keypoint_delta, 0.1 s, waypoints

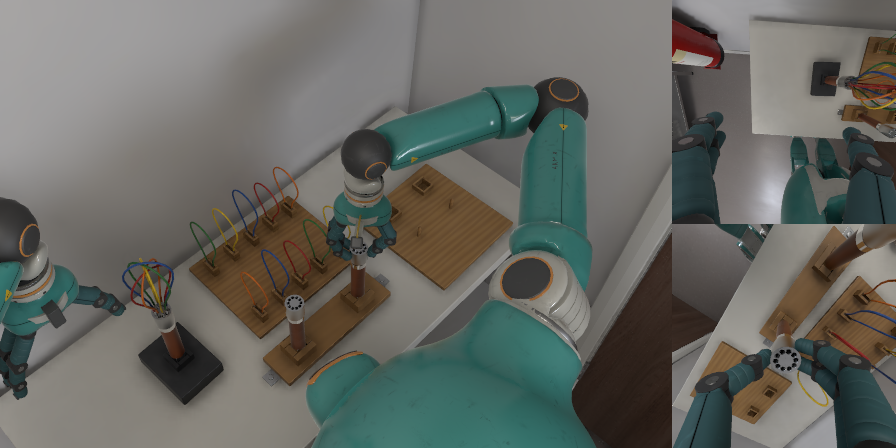R 40 982 692, -1 100 0, -100 -1 9, 22, tips 0 -20 145, 12 20 146, -12 19 146. L -338 803 421, -2 100 0, 70 1 72, 126, tips 0 75 145, 12 -74 147, -12 -74 147. Base. Camera 1155, 0 80 60, 100 0 0

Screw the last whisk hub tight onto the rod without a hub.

R500500500485499499515499500t500517493i500488496m500489496 L500501500 B500501500
